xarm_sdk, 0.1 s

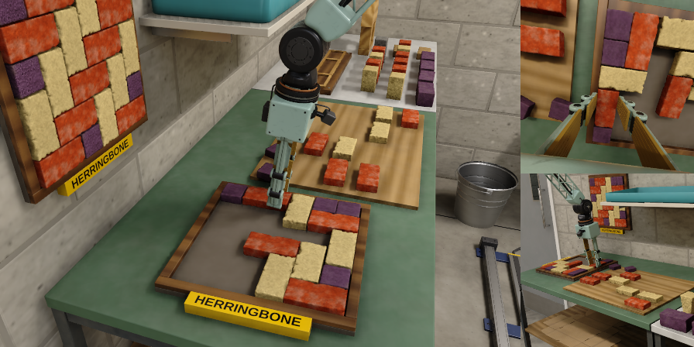R 853 14 52, 12 1 -99, -5 100 0, 51. Base. Camera 621 846 622, 27 -81 -52, -95 -32 1
arm.set_servo_cartesian([852.6, 14.0, 52.0, 180.0, 7.0, -177.1])
arm.set_gripper_position(247)
base.move(0.0, 0.0, 0.0)

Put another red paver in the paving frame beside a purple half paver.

arm.set_servo_cartesian([852.7, 14.0, 52.0, 180.0, 7.1, -177.1])
arm.set_gripper_position(297)
